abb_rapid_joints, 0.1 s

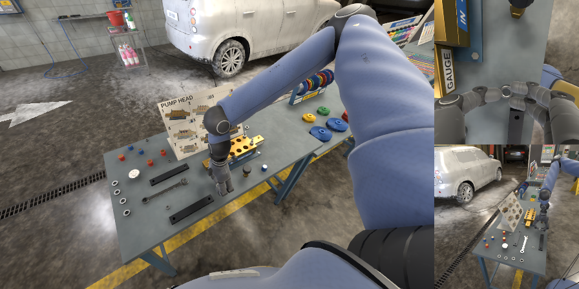R joints 104 32 -124 135 -63 -10 -9, 504 -132 23, 0 0 -100, -96 -27 0, 14, tips 0 -21 159, 15 16 161, -15 16 161. Torso joints 719. Base. Head -15 46. Camera 134 -26 695, 67 -18 -72, -26 -97 0
MoveAbsJ [103.5,31.8,-123.5,134.5,-62.9,-9.6,-8.9], vmax, fine, tool0;
g_MoveTo 13.7;
Set_thumb [0.0,-20.6,159.2];
Set_index [15.2,15.6,160.8];
Set_middle [-15.2,15.5,161.1];
Set_torso [718.8];
Set_base [0.0,0.0,0.0];
Set_head [-14.9,46.1];

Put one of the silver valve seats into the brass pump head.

MoveAbsJ [104.9,32.1,-122.6,135.2,-63.6,-7.9,-8.3], vmax, fine, tool0;
g_MoveTo 0.0;
Set_thumb [0.0,-10.0,153.7];
Set_index [15.2,6.6,156.3];
Set_middle [-15.2,6.5,156.6];
